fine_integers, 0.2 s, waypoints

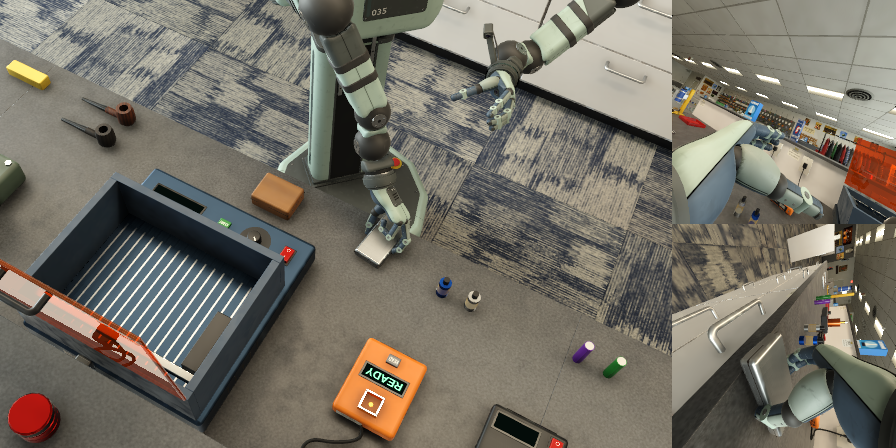R 553 -149 15, 31 -41 -86, 80 60 1, 55, tips 13 7 104, 19 74 105, 6 74 105, -9 34 54. L 470 25 276, 29 -96 -3, -89 -26 -37, 81, tips 13 10 103, 18 -89 104, 3 -89 105, -11 -90 102. Camera 1198 -506 1217, -50 19 -85, 29 96 5
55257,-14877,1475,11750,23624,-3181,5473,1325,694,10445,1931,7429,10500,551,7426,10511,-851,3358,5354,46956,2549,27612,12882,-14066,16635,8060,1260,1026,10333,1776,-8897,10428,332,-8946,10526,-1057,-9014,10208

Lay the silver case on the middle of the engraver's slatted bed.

55258,-14870,6675,11782,23575,-3105,3973,1425,3146,10067,1889,5902,10458,521,6012,10354,-850,3359,4972,46979,2489,27640,12874,-14078,16636,8060,1260,1026,10333,1776,-8897,10428,332,-8946,10526,-1057,-9014,10208
